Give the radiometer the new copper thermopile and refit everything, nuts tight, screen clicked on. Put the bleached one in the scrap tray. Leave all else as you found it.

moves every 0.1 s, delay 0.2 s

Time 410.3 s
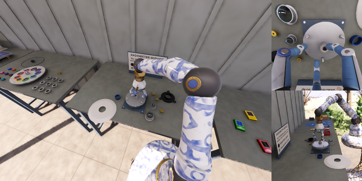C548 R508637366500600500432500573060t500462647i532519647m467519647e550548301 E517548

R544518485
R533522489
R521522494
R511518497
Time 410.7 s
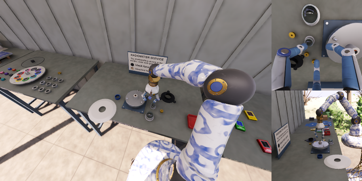C548 R529642360500600500431500573060t500462647i532519647m467519647e559543293 E517548

R504511499
hold
R499501500
hold
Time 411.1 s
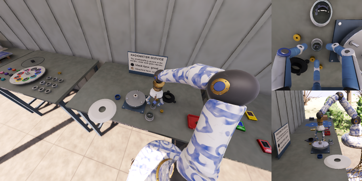C548 R535649358500600500431500573060t500462647i532519647m467519647e562544293 E517548

hold
R500510500t500506500i496497500m505497500
R499520499
R500521499i496497500
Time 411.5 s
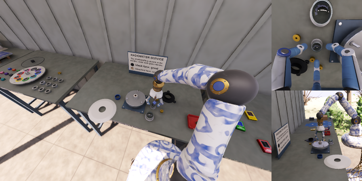C548 R535650358500600500432500573060t500462647i532519647m467519647e562545294 E517548

R500516499t500506500i495497500m505497500
R500511500t500506500i495497500m505497500
R500507500t500506500m505497500
R500503500t500506500i495497500m505497500
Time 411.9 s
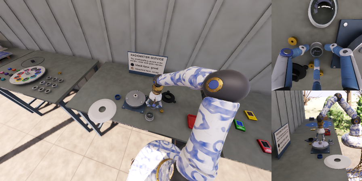C548 R535657357500600500432500573050t500468647i529516647m471516647e562547298 E517548

Rt500506500i495497500m505497500
Rt500506500m505497500
Rt500502499i499499499m502499499
R500498500t500504498i494497497m506496497
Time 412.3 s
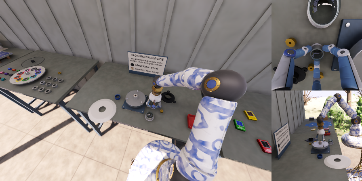C548 R535660357500600500432500573036t500476647i523513647m477513647e562548299 E517548

R500496500t500507496i490494495m510494495
R500492500t500510496i488493495m512492494
R500488500m512493495
R497478501
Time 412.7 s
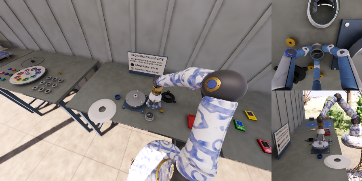C548 R535659357500600500432500573034t500477647i522512646m478513647e562548298 E517548

R491467503i489494496
R481463506
R471465509
R463471512
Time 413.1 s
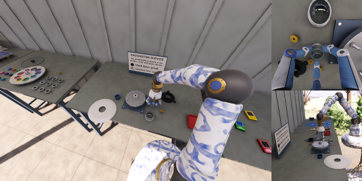C548 R533650358500600500432500573033t500477646i522512646m478513646e560545294 E517548

R458477514e486507514
R455484515e484511519
R454491515e480514521
R459499513e480515520
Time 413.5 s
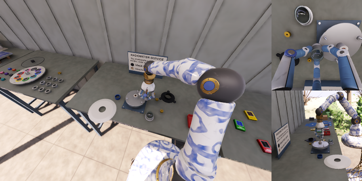C548 R518637363500600500431500573033t500477646i522512646m478513646e554545297 E517548

R468506510e484513517
R483506505e491508510
R494503502
hold
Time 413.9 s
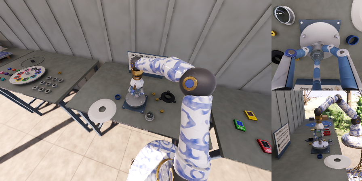C548 R501636368500600499432501573033t500477646i522512646m478513646e546551305 E517548

hold
hold
hold
R501500499i488495495m511493495
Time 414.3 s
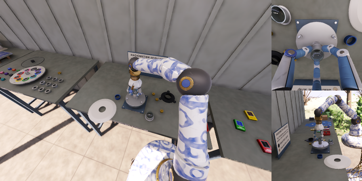C548 R499636369500600500432500573033t500477646i522512646m478513646e546552306 E517548

R502502499
R502504500
R501505500
R500505499
R500505499
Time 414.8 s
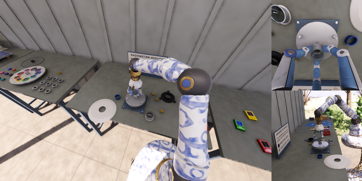C548 R500638369500600500432500573033t500477646i521513646m478512646e546552306 E517548

R500505500
R500505500
R500505500
R500506500
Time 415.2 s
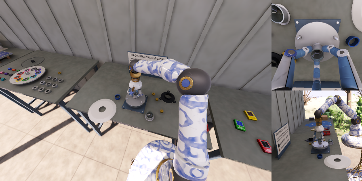C548 R500640369500600500432500573033t500477646i521513646m478512646e546552307 E517548

R500506500
R500506500
R500505500
R500505500
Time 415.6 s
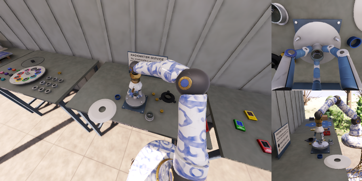C548 R500643369500600500432500573033t500477646i521513646m478512646e546553307 E517548

R500505499
R500505499
hold
hold
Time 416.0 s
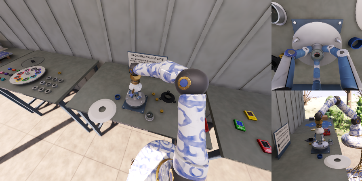C548 R499645369500600500432500573033t500477646i521513646m478512646e546554308 E517548

hold
R500500500i489493496
hold
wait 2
R500500500
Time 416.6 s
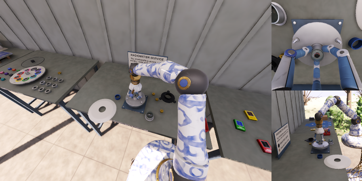C548 R499645369500600500432500573033t500477646i521512646m478512646e546554308 E517548

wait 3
Rt500506498i492496497m508496497
R500501500t500502499i498499499m503499499
R501502501t500499500i501500500m499500500
Rt500498500i501501500m499500500
Rt500498500i501501500m498501500
Rt500498500i502501500m498501500
Rt500493500i505503500m495503500
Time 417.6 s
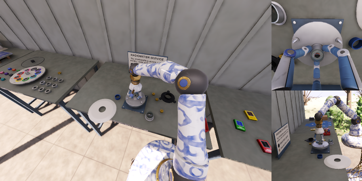C548 R500646369500600500432500573036t500475647i523513647m477513647e546554308 E517548

Rt500488500i510506500m490506500
Rt500484500i512507500m488507500
hold
Rm495503500
Rt500498500
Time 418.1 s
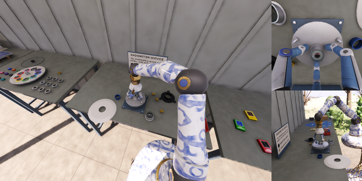C548 R500646369500600500432500573052t500467647i529517647m470517647e546554308 E517548

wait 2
R500499500
R500497500
R500494500
R500489500
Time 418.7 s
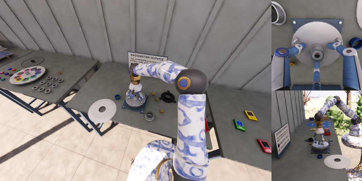C548 R500646369500600500432500573069t500457647i537521647m464521647e546554308 E517548

R500484499
R500479499
R497477501
R486481505
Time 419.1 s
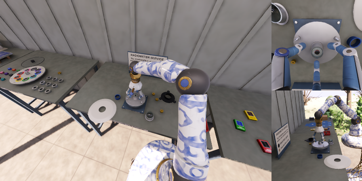C548 R500642369500600500432500573069t500457647i537521647m464521647e546553307 E517548

R473489508
R460498511
R454505512
R453512513
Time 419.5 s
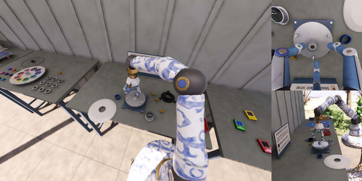C548 R494633371500600500432500573069t500457647i537521647m464521647e542553308 E517548

R454517513501500500500
R457524512
R462529511
R473530508
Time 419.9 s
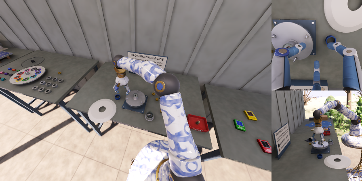C548 R474638376500600499432501573069t500457647i537521647m463521647e527566316 E517548

R484528505
R492522502
R498514501
R500507500
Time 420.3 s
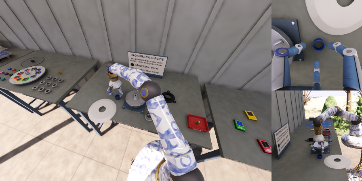C548 R462650380500600499432501573069t500457647i537521647m463521647e516579320 E517548

hold
hold
hold
hold
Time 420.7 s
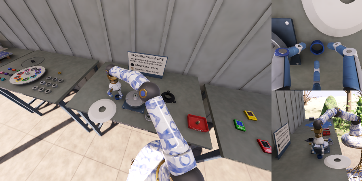C548 R461654380500600500432500573069t500457647i537521647m463521647e515580321 E517548

R499506500t500503500i497498500m503498500
R499513500t500505500i496497500m505498500
R499514500t500505500i496497500m505498500
R500511500t500505500i495498500m505498500
R500508500t500505500i495498500m505497500
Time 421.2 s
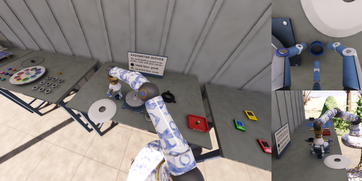C548 R461657380500600500432500573064t500460647i535520647m465520647e515581321 E517548

R500505500t500505500i495498500
Rt500505500i496497500m504497500
R500500500t500505500i496497500m504497500
Rt500505500i496497500m505497500
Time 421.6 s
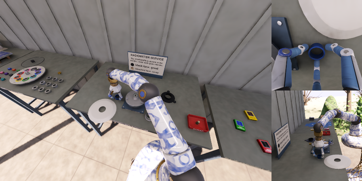C548 R460661380500600500432500573052t500466647i530517647m471517647e515582322 E517548

R500499500t500505500i495497500m505497500
R500497500t500501500i499499500m501499500
R500496500t500504499i494497498m505497498
R500492500t500507497i490495496m510494496
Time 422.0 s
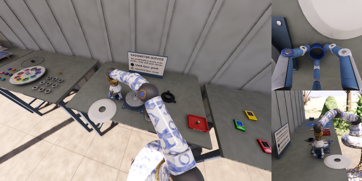C548 R460661380500600500432500573044t500470647i526515647m474515647e515583322 E517548

R501487500t500510496i488493495m512493495
R504476499e505490498
R509465497e510483496
R520459494t500508497e519472492
